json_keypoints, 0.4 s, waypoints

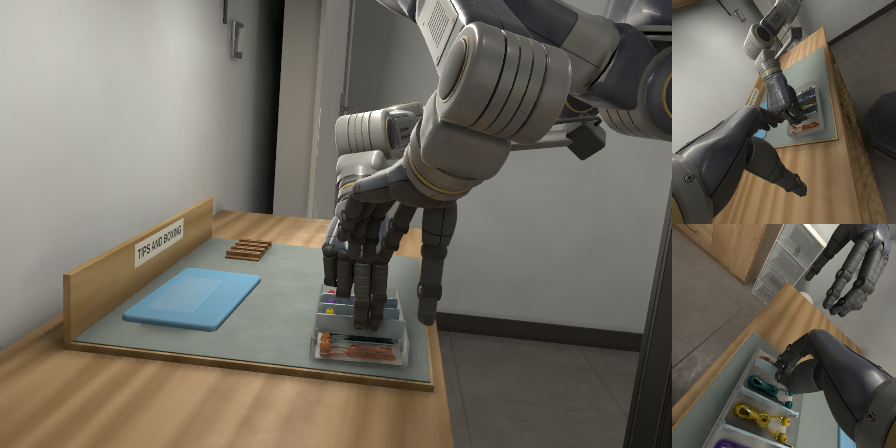R 383 258 54, -2 5 -100, -6 100 5, 0, tips 15 41 124, 24 53 125, 6 54 125, -10 43 56, -22 42 51. L 349 394 145, 8 -18 -98, -40 89 -20, 96, tips 15 12 123, 21 -106 124, 4 -106 125, -13 -107 122, -28 -104 102. Base. Camera 359 977 313, 9 -97 -21, -99 -11 8
{"right": {"points": [385.1, 252.9, 174.0, 383.5, 248.5, 53.7, 382.2, 268.4, 54.6], "thumb": [14.5, 40.6, 124.2], "index": [23.5, 53.2, 125.4], "middle": [5.9, 53.8, 125.2], "ring": [-9.8, 42.9, 56.0], "little": [-21.8, 41.8, 50.6]}, "left": {"points": [339.4, 415.7, 262.6, 326.0, 445.4, 133.4, 372.5, 341.8, 156.8], "thumb": [15.1, 12.0, 123.1], "index": [21.1, -105.7, 124.2], "middle": [4.0, -106.2, 125.3], "ring": [-12.5, -106.9, 121.5], "little": [-28.1, -104.4, 102.2]}, "base": [0.0, 0.0, 0.000]}

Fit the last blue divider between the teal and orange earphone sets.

{"right": {"points": [385.3, 250.0, 165.7, 383.6, 247.9, 45.3, 382.3, 267.8, 46.6], "thumb": [16.0, 57.6, 117.3], "index": [21.3, 43.5, 121.5], "middle": [5.5, 46.6, 121.8], "ring": [-9.9, 43.2, 56.0], "little": [-21.1, 41.0, 51.2]}, "left": {"points": [339.5, 415.6, 262.7, 326.1, 445.4, 133.4, 372.6, 341.7, 156.8]}, "base": [0.0, 0.2, 0.000]}
